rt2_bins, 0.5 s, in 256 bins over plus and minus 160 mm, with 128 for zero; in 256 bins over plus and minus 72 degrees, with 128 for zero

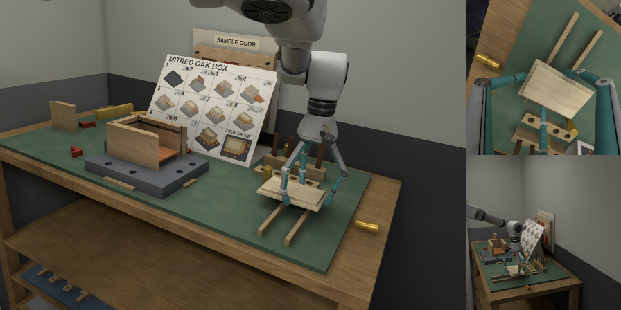R 336 -714 53, 0 -1 -100, 34 94 -1, 95, tips 0 -47 199, 49 28 199, -50 28 199. Base. Camera -430 -625 456, 92 11 -39, 15 -99 8

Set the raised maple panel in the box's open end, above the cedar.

0 145 209 155 128 128 128 138 128 128 128 128 128 128 128 128 128 128 128 128
